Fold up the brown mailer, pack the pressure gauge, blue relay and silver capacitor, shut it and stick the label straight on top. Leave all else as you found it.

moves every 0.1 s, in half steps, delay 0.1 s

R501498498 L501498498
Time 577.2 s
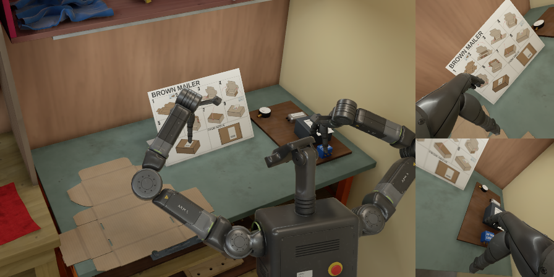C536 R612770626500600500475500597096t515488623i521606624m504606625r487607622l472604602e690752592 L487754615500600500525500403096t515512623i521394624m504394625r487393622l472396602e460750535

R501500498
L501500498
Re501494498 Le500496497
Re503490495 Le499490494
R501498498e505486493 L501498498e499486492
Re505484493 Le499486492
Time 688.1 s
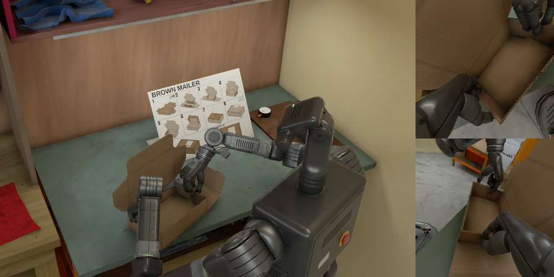C536 R496796573509597476416495446000t515540624i517551626m506545563r490543556l478542550e585762592 L460791529514596475552472420030t513486625i515424625m506459572r490460566l478461560e470773452

L498522496505520493500
L495516494517530497500t520482496m500497503
L495512497511520495500t517483496m499496504
L497512500501506496500t512484496m499497504
Lt511486496i497500500
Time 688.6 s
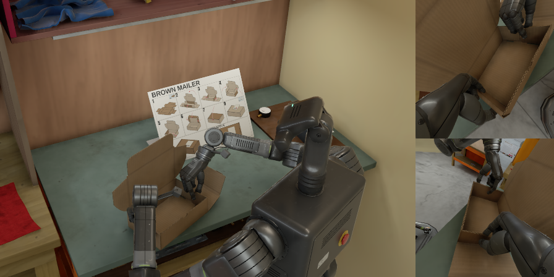C536 R496796574509596476416495446000t515540624i517551626m506545563r490543555l478542550e585762592 L460792528510598484537482409028t523481624i514422625m506456574r490460566l478461560e470775445

Lt510487497
Lt509488497i498502500
Rt505514495i502487495 Lt508488498m500499502
Rt501502499i500498499 Lt506489498i498503500
Rt500499500i500501500 Li498504500
Rt501498500i500501500 Lt504489499m500499501
Rt501498500i500502500 Lt503490499i499504499
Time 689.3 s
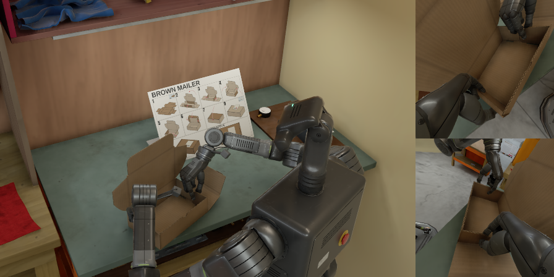C536 R496796574509597475416494446000t514539624i516553626m506545563r490543556l478542550e586762592 L460791528510598484537481409027t522481624i514421626m506456575r490460566l478461560e470774445

Rt501498500i500502500 Lt502490499i499505499
Rt501492500i499510499m500499503r500498502l500499502 Lt501490499
Rt500486500i498515499m500498504r500499505l501498506 Lt500491499m500500501
Ri499514500m500499507r500498509 Lt500491499i500505499
Rt500493500m500500504r500498509l501499509 Lt499492499
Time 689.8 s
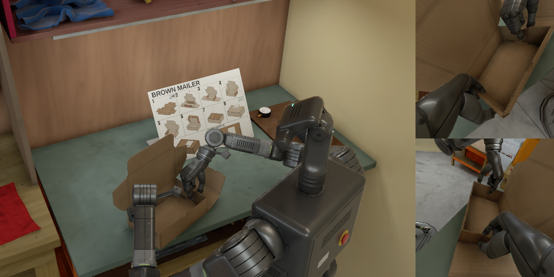C536 R496796573509597476416494446007t515530624i516561625m506544566r490542557l478540552e586762592 L460791529510598484538481409026t520480624i514422625m506456575r490460566l478461560e470774445

Rm500500503r500499507l500500508 Lt499493500i500505500
Rm500500502r500500507l500500506 Lt499495500m500499500
Rm500500502r500501507l500500505 Lt499497500i500505500
Rm500500502 Lt499499499
R502504504499500494500m500500502 Lt499500499
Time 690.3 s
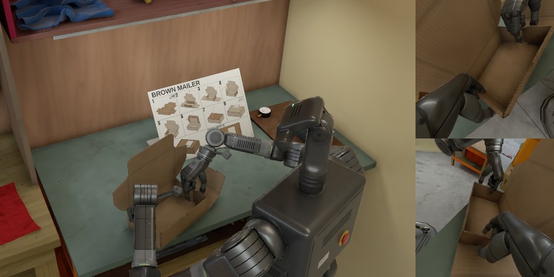C536 R496796573508597476416494446018t515523624i515570626m506543571r490540568l479539563e586762592 L460792529510598484538481410022t517477625i514424626m506456574r490460566l478461560e470774445

R502478504503500500500m500500502r500500503l501500499 Lt499501499
R503446507505500503500m500500502r500501501 Lt499502500
R506418512507498507500m500501502r500500497l500500498 Lt500503500i501504499m499499502
R514410522510498510500r500500495l500500498 Lt500504500i501503499
R523410540510498510500l500500498
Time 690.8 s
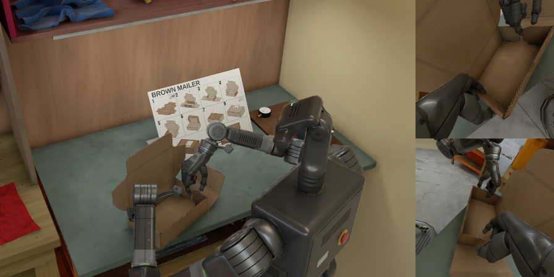C536 R497787575506598480416494446018t515523624i515570626m506543574r490541571l479539563e588759595 L460792529510598484539482410023t515479624i515425625m506457573r490460566l478461560e470774445

R536422557510500510500l500500498 Li500502500m500498503
R555448575510498510500r500500499l500500498 Lm500498503
R569476583510498510500
R576498583510498510500e585482511 Lm500498503
R572516575510498510500e583488504 Li500502500m500498503
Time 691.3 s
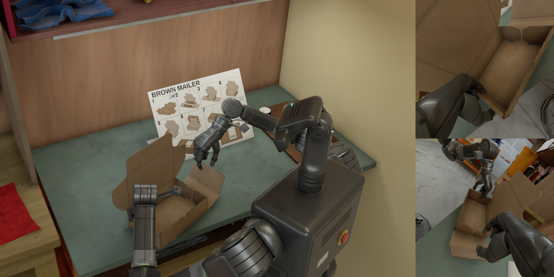C536 R507771590497599489418491444019t515523624i515570626m506544574r490540566l479539560e598751600 L460792529510598484539482410026t515482624i515425625m506457574r490460566l478461560e470774445

R560540561510498510500e574498495 Lt500501501
R543560543510498510500 Li499501500
R529572528510498510500 Lm499497503
R516566516509500509500
R504538508
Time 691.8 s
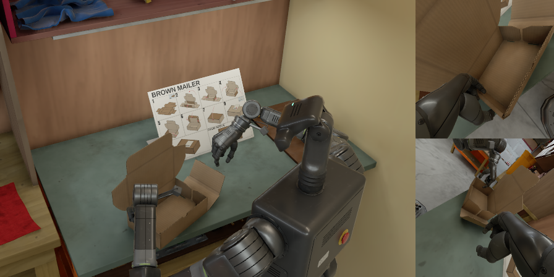C536 R521782604488599498420489442019t515523624i515570626m506544574r490540566l479539560e616752599 L460792529510598484539482410027t515483625i515424626m506457574r490460566l478461560e470774445

R499512502 Li500502499
hold
Lm500498502
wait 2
Lm500499502
R497500498
hold
Li500501501
Li499501501
